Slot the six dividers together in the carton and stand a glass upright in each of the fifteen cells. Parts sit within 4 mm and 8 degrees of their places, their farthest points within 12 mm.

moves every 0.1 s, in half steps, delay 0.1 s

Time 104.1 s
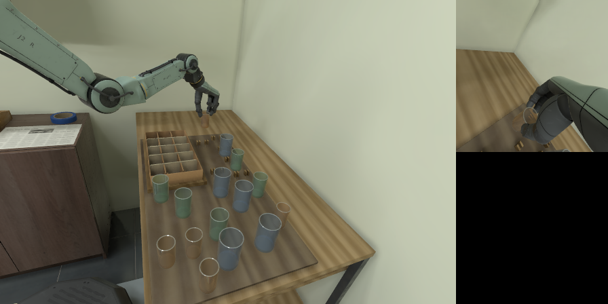C530 R480592502501600501572499569035t520528649i531582650m508582650r487551567e410555408

R407494447498520502500
R405494447498522502500
R403494446498522502500
R403494446498522500500
R403494446498522500500t499511498
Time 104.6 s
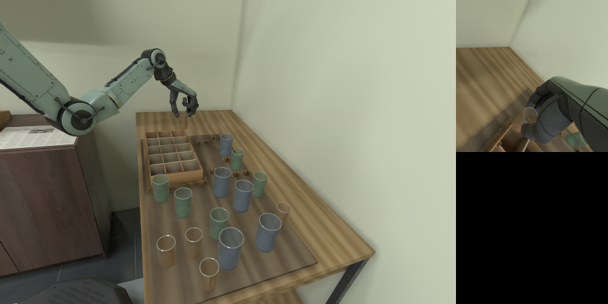C530 R455590487501600501585499553035t520528649i531582650m508582650r487551567e393568395

R405494447496520502500
R416498453496518502500
R428502460498516502500
R445506470498512502500
R462508481498508502500
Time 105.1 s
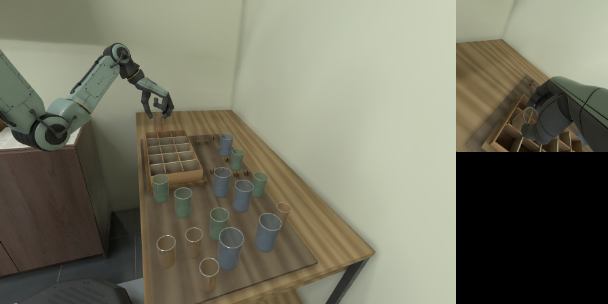C530 R432589474501600501593499538035t519528649i531582650m508582650r487551567e382573385

R479510490
R492510497498502502500
R498506500
hold
R500502500
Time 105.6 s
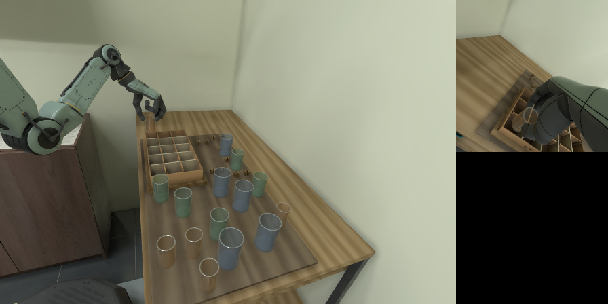C530 R428591472500600500594500535035t519528649i531582650m508582650r487551567e381574384

hold
hold
hold
R500508500
R502518500500500498500
R502530500
